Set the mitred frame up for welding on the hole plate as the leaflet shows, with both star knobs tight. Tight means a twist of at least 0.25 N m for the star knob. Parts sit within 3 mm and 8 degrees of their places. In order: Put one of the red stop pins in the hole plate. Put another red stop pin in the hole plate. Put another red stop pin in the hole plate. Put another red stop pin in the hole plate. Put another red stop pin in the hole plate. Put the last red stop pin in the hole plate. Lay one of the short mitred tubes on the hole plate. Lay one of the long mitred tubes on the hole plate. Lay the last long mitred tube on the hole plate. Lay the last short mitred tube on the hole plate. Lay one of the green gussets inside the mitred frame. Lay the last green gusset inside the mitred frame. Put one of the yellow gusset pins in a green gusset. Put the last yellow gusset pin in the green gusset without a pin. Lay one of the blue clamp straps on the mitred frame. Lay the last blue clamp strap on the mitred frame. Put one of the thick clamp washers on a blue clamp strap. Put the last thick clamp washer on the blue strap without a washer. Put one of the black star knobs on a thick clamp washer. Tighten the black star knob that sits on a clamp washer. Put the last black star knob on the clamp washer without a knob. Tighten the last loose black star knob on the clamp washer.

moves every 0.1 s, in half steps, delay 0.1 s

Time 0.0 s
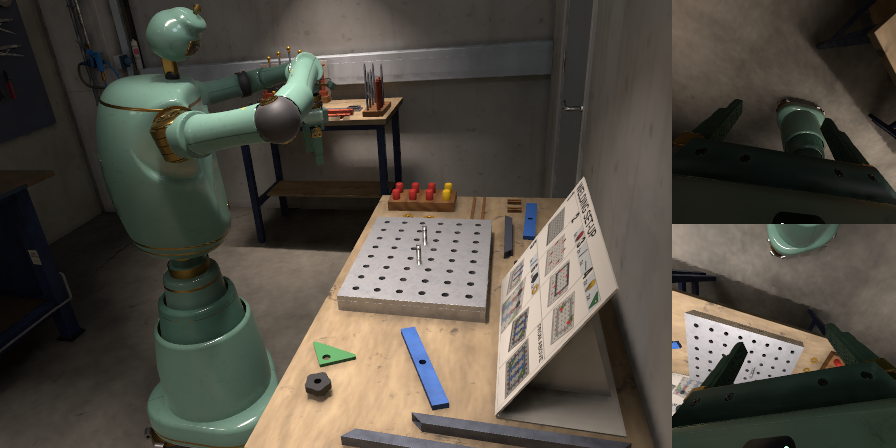C525 R476604578499600499474500597110e466560507 L470617699500600499526499403110e408576733

hold
R500506500 L500506500e500494502
R500522500e504512499 L500522500e499492506
R502538500e506524499 L500538500e500502510
R502544500e508534499 L500546502e502516510
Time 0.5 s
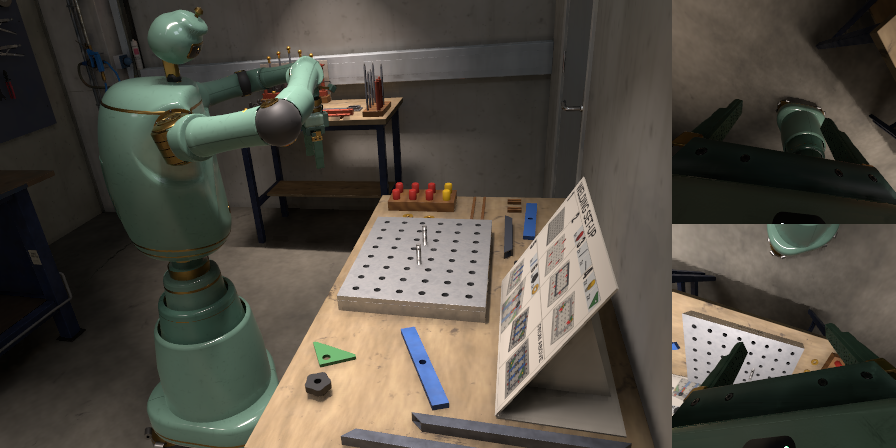C525 R476609578499600499474500597110e466563507 L470622699500600500526500403110e408576734

R500542500e510536498 L500542500e504520510
R496530501e508530499 L498530500e501516508
R496512499 L496510501e501502504
R496500499 Le496494503
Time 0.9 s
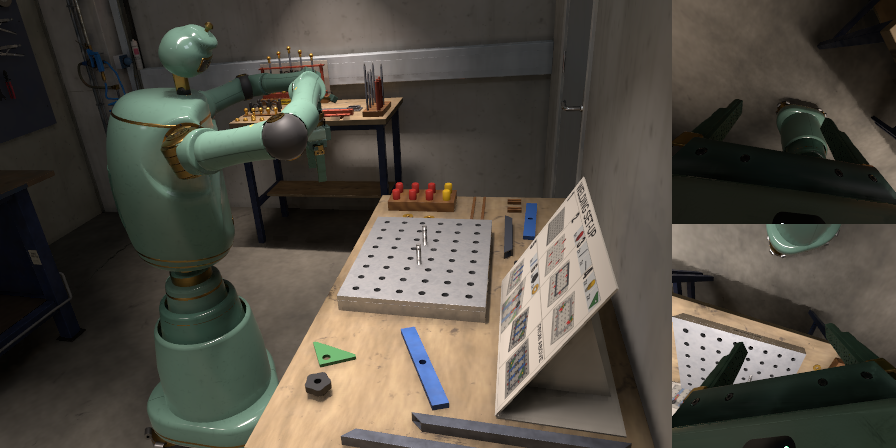C525 R476615578499600499474500597110e468568506 L471628699500600500526500403110e409579736

hold
hold
hold
hold
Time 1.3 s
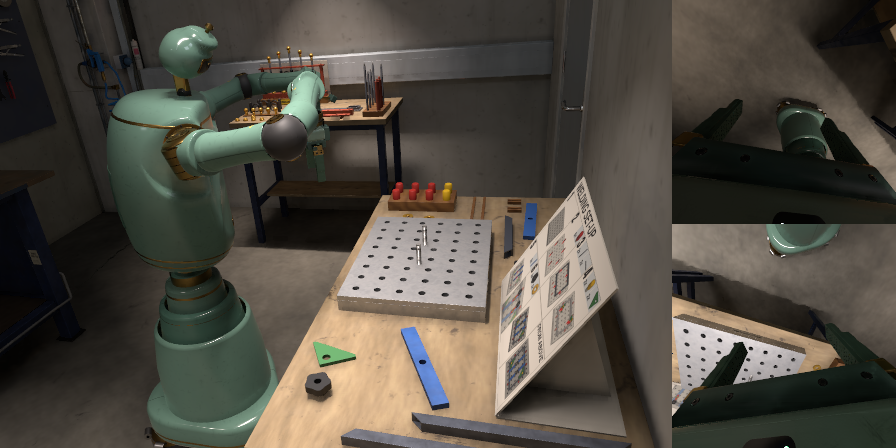C525 R476615578499600499474500597110e468569506 L470628699500600499526499403110e408578736

B502497495
B506490486
B511481475
B515474465
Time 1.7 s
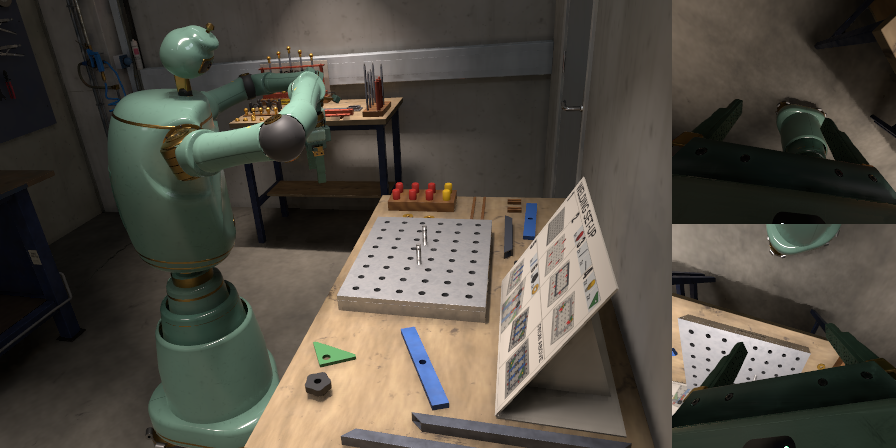C525 R478615570499600499478501598110e467569499 L477628692501600499522499402110e417578731

B518469458
B519465454
B520464453
B519467455
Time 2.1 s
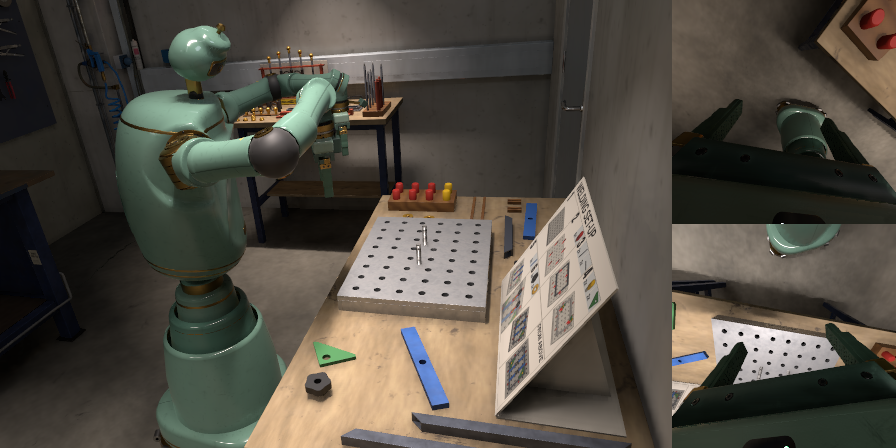C525 R483615547499600499490501599110e465569481 L497628668500600499510499401110e438578717

B516471460
B513477469
B509485480
B504493491
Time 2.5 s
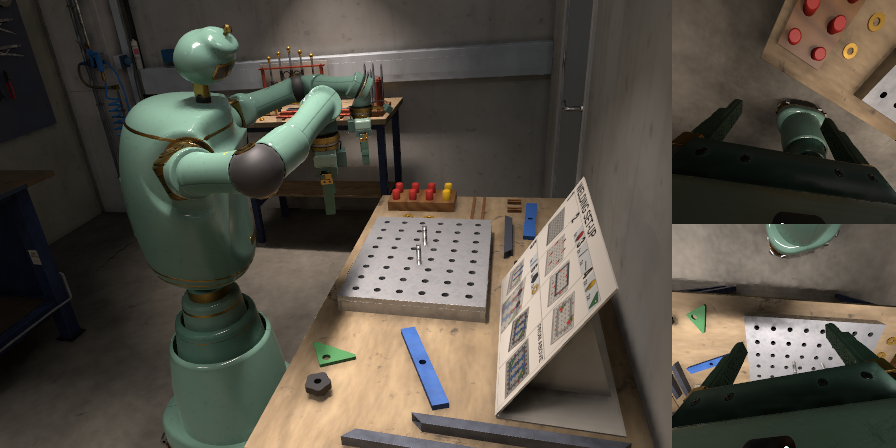C525 R486615524499600500501500600110e459569458 L513628642500600500499500400110e463578695

B503496494
B506495490
B510491484
B514487478
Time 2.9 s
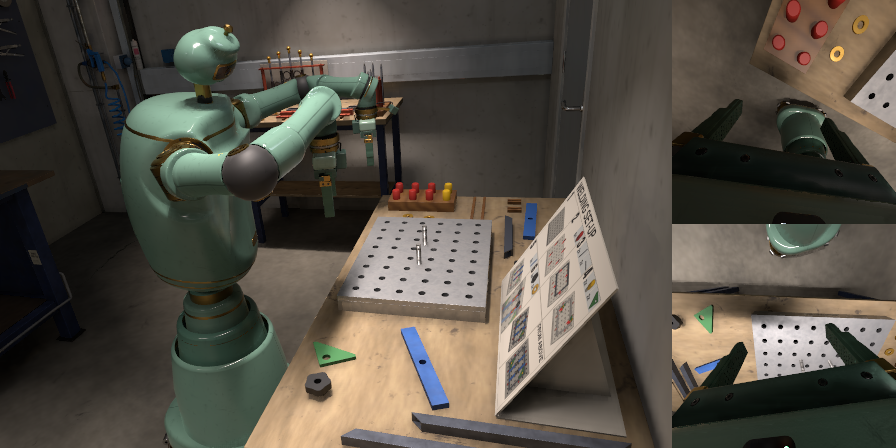C525 R486615520499600499503501600110e459569455 L516628638500600499497499400110e466578692

B518484472
B520481467
B521479464
R500500498 B522479463
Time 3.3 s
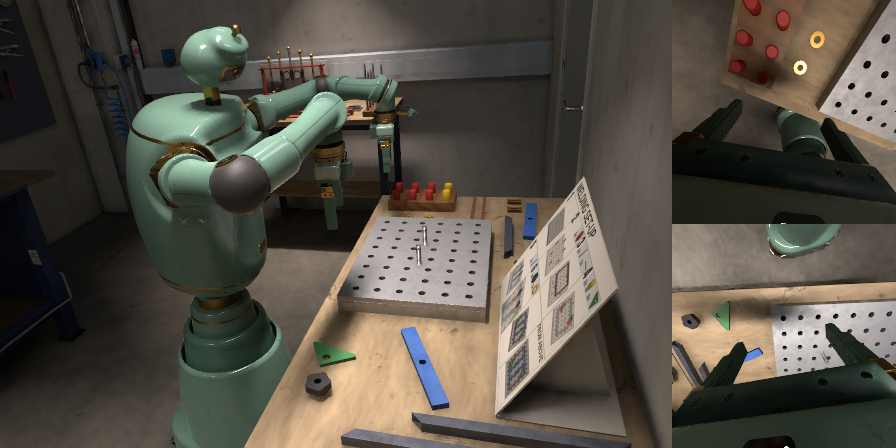C525 R489615504499600500512500599110e456569442 L529628619500600499488499401110e482578678

B523479463
B522480465
B520481468
B516484473
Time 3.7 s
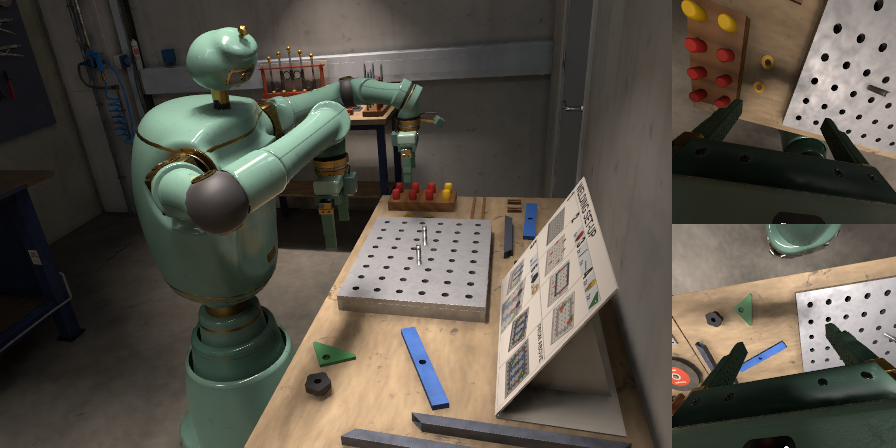C525 R490615484499600500523500597110e450569427 L542628594500600499477499403110e502578658

B513487479
B510491485
B505495492
hold
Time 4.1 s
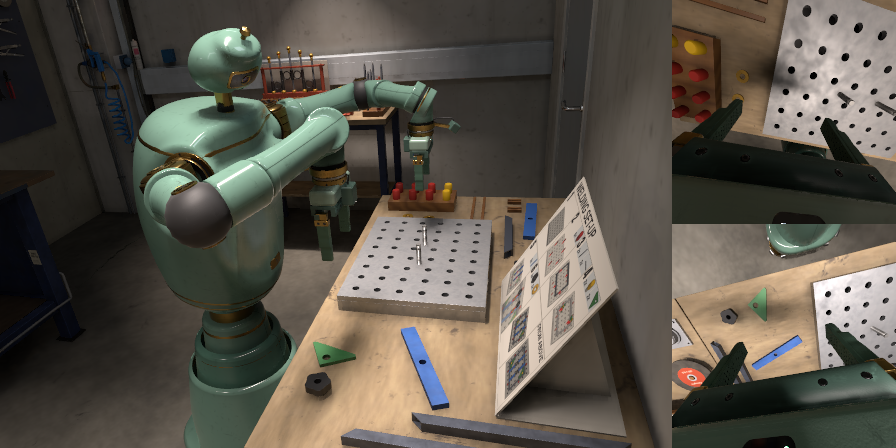C525 R489615473499600500528500596110e446569417 L547628580500600500472500404110e513578645

hold
hold
hold
hold
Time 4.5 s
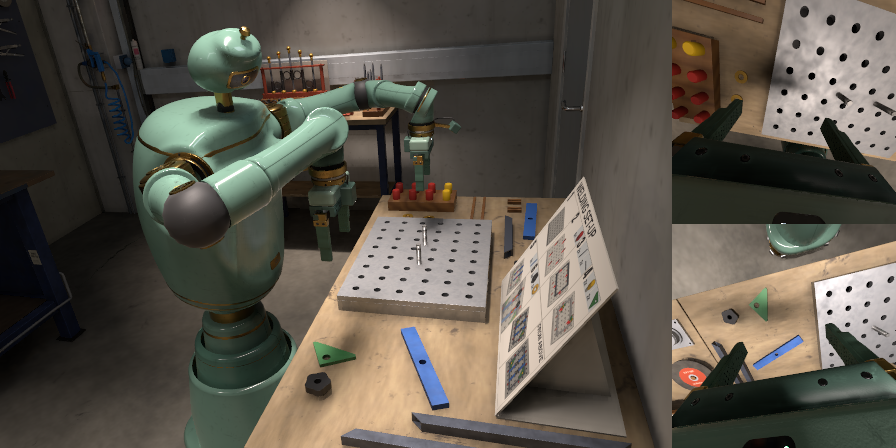C525 R489615473499600500528500596110e445569416 L547628580500600499472499404110e513578644

hold
R487508480500520500460 L504494522500500500460
R474518456500544500460 L512494547500500500460
R458528428500570500460 L518510574500500500460
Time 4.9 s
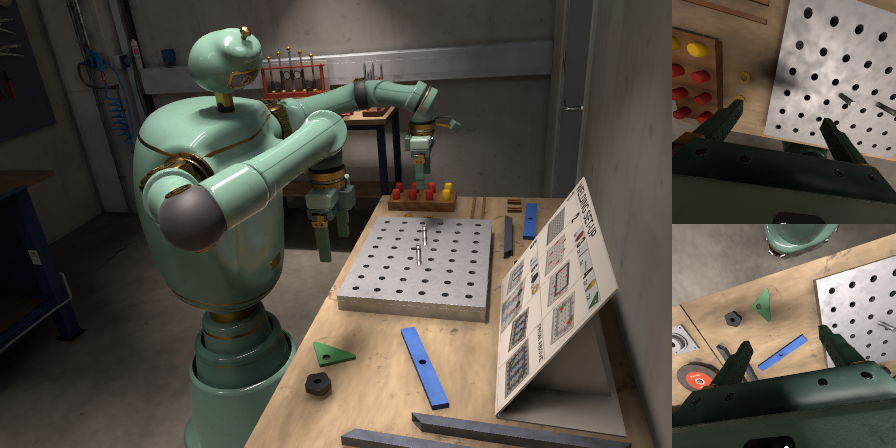C525 R487617470499600500538500592077e443569415 L548628583500600499472499404092e513578645

R446536410500588498480 L524528597500500500467
R441540402500596498500 L528538611500498500500
R441540402500596500500 L531542612
R449534415500584500500 L530546611
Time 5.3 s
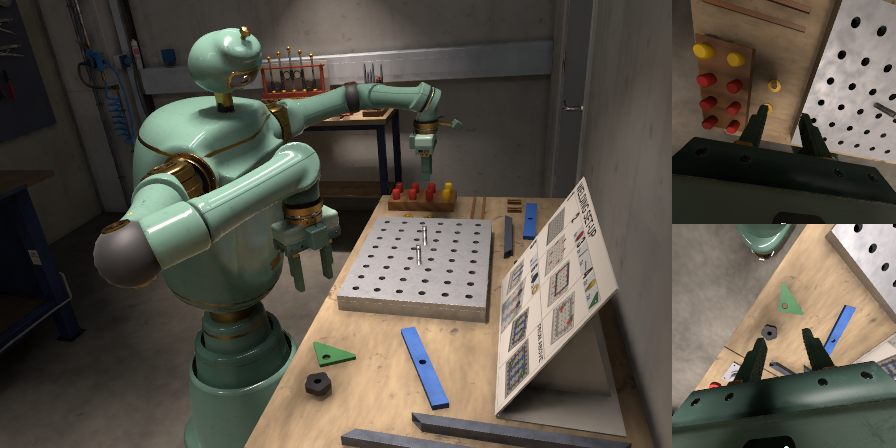C525 R476624451500600501586499551050e422577408 L554634604500600499473499404044e505582655

R461526434498566500500 L528550605
R474516456498544500500 L522548584
R486508476498524500500 L515544556
R494504489500510500500 L507532527
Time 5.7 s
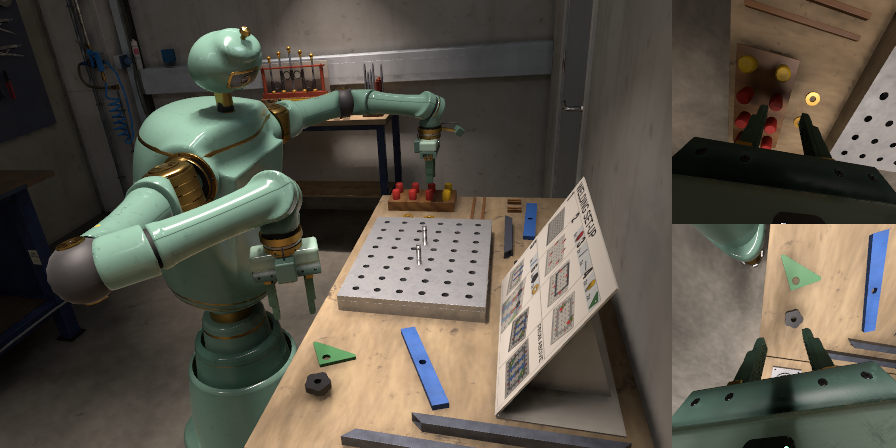C525 R469629439501600500600499509050e403582408 L559645625500600499473499404044e498587662

L501522508
hold
L500502498
hold
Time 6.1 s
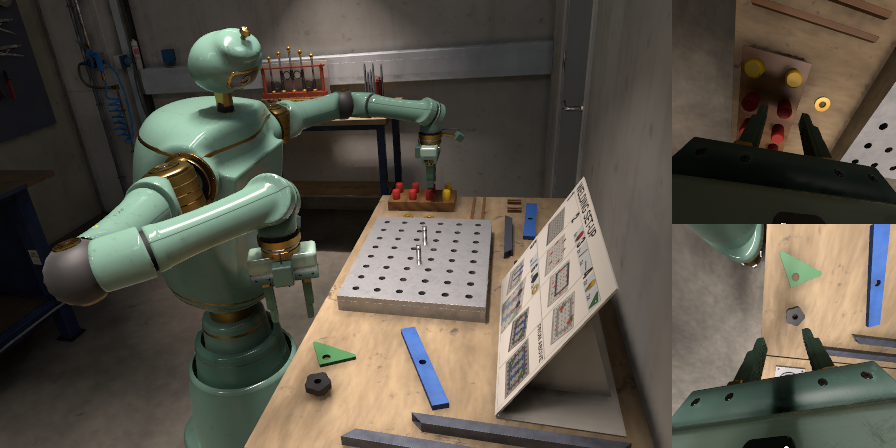C525 R469630438500600500600500508050e403583408 L560648626500600499473499404044e497588662

hold
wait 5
L494504499
L492514499502498500500
L492538501
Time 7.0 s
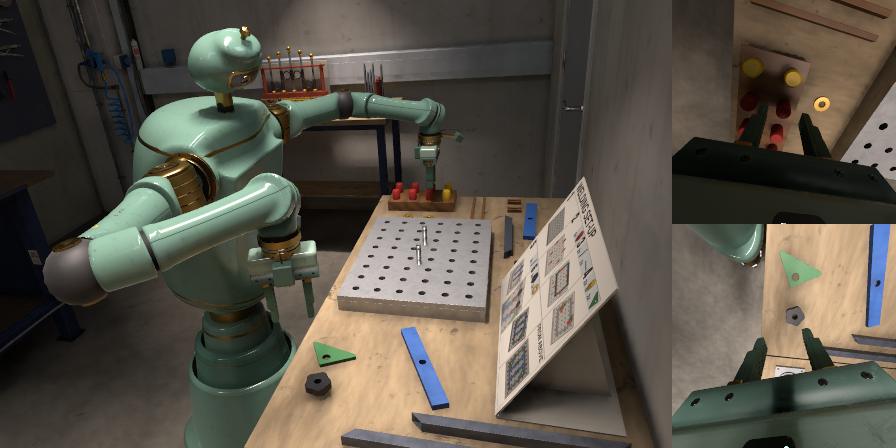C525 R469630438500600500600500508050e403582408 L559650626500600500473500404044e497589662

L496556501500500500500
L498548500
L498526500
L498510500
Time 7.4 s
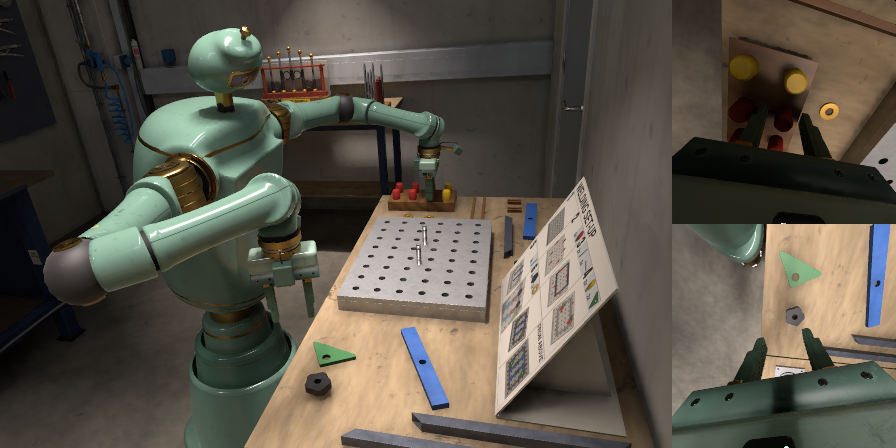C525 R469630438500600500600500508050e403583408 L558659626500600500473500404044e497591662

hold
hold
L500498500500500500470
hold
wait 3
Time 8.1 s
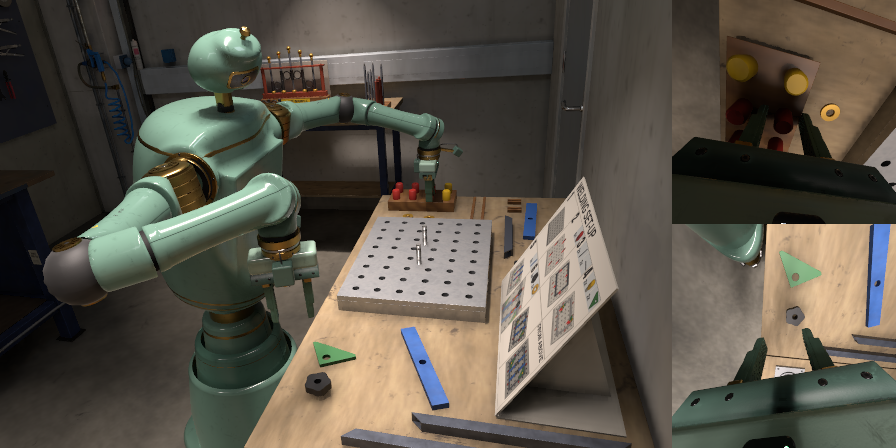C525 R469630438500600500600500508050e403582408 L558659626500600500473500404044e497592662

hold
hold
hold
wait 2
L500474500
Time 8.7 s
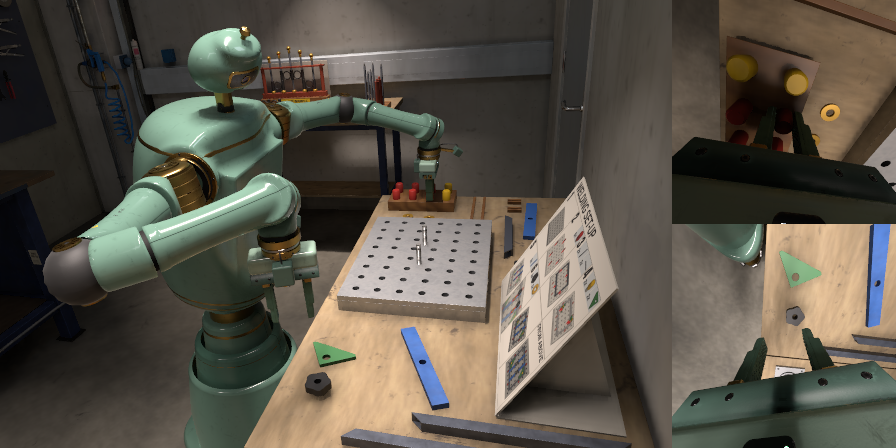C525 R469630438500600500600500508050e403582408 L558659626500600500473500404023e497592662

L497446494
L491428461
L483428424
L478442394
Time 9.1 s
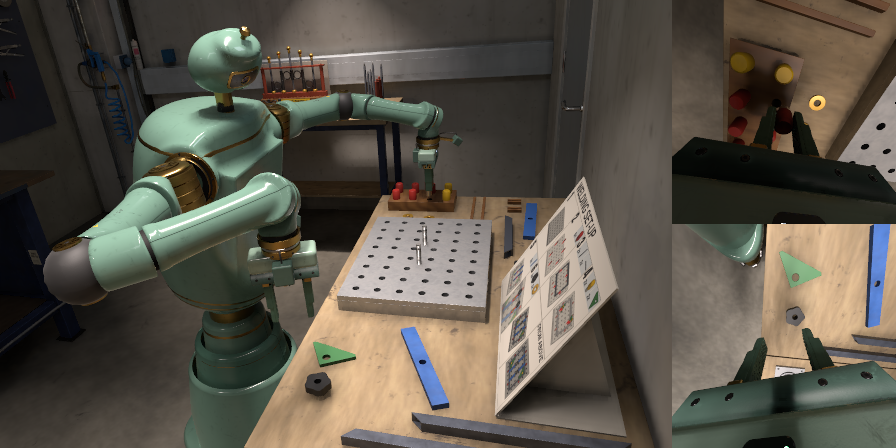C525 R469630438500600500600500508050e403582408 L557648621501600500473500404023e497589662

L476460380e547480456
L473472373
L473478371
L470484369
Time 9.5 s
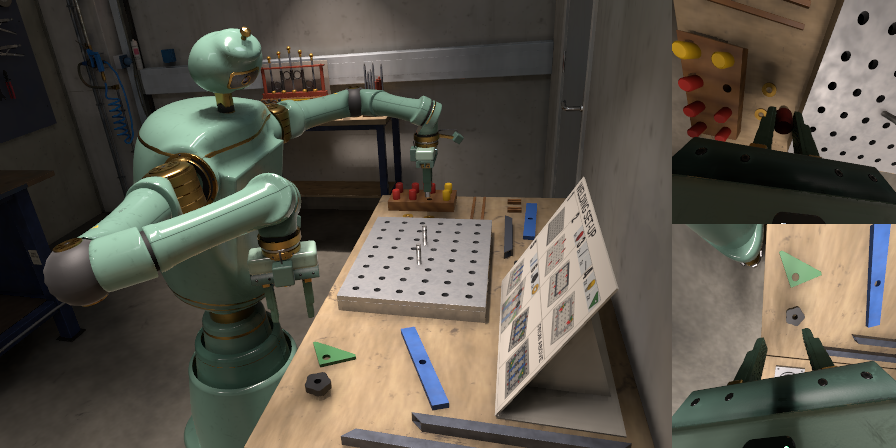C525 R469630438500600500600500508050e403583408 L552640591500600501473501404023e510585650

L473486371
L473486371
L473484373
L473484373
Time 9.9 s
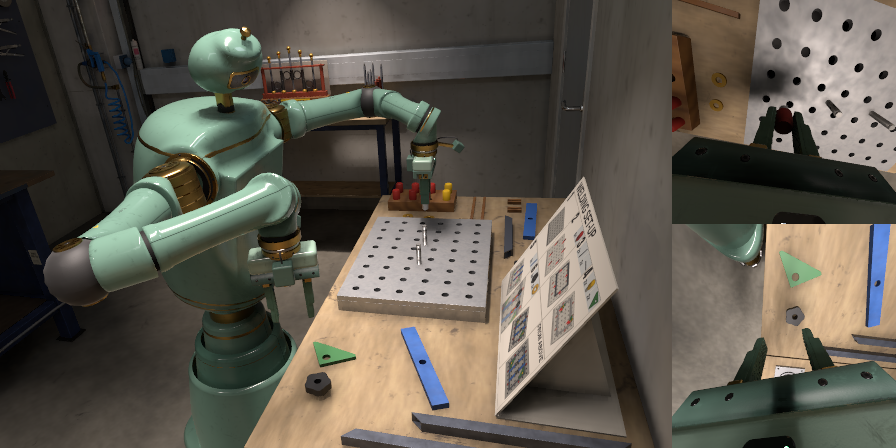C525 R469630438500600500600500508050e403583408 L546637563499600501473500404023e520582630

L473484373500500498500
L473486373
L473486371
L473486371
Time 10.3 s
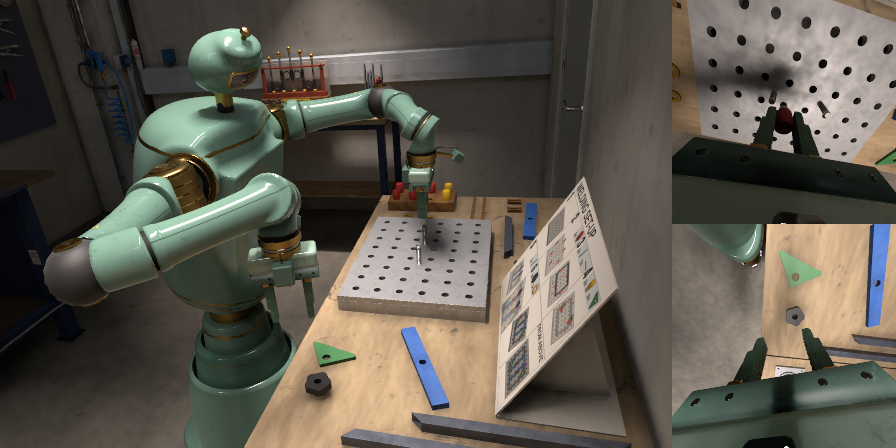C525 R469630438500600500600500508050e403583408 L541635539500600501473501404023e525578612

L473488371
L474496370
L475506374
L476530382
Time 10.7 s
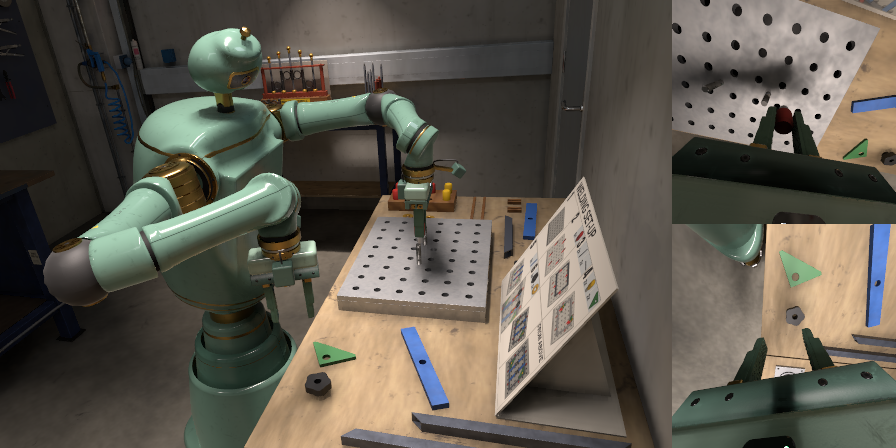C525 R469630438500600500600500508050e403583408 L535634511499600501473501404023e524576585

L479554398
L487566431
L494566466
L501548492
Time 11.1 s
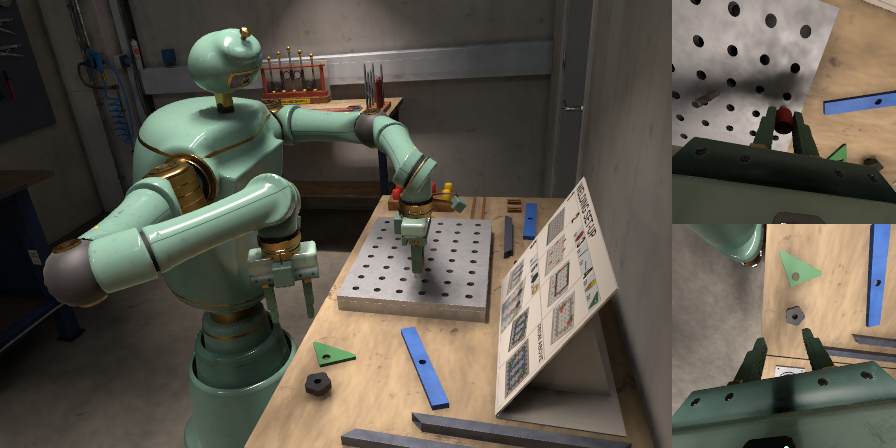C525 R469630438500600500600500508050e403583408 L531647492499600501473501404023e515586562

L500528502498500498500
L500512502
hold
hold
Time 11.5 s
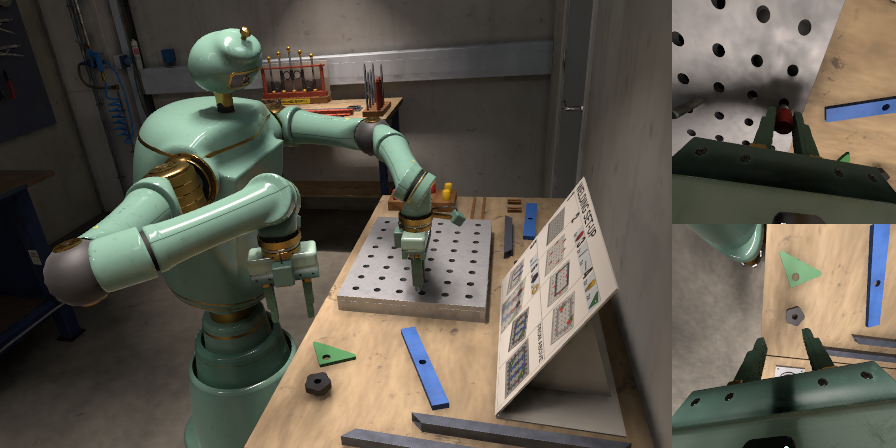C525 R469630438500600500600500508050e403583408 L531651492500600500473500404023e515588562

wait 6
L500498502
hold
L498498502
hold
hold
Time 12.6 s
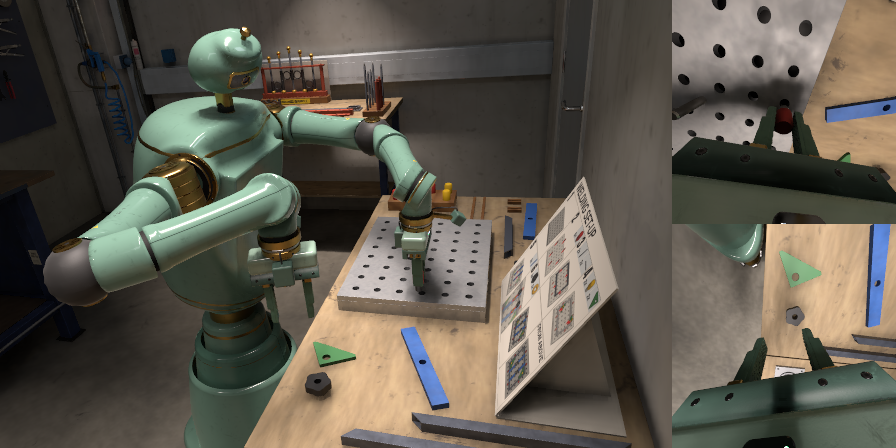C525 R469630438500600500600500508050e403583408 L531651493500600500473500404023e515588563

hold
L502498500
L506498497
L504502497
L500506500
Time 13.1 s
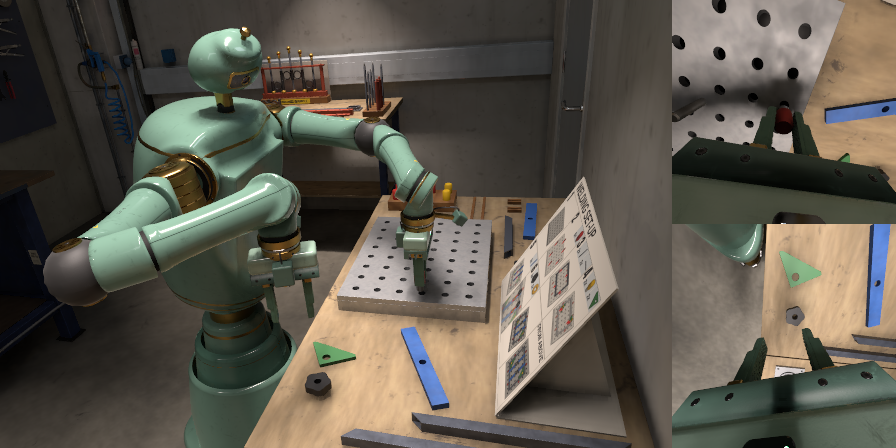C525 R469630438500600500600500508050e403583408 L532651492500600500473500404023e515588562

L498508500
L498508500
L498508500
L500512500
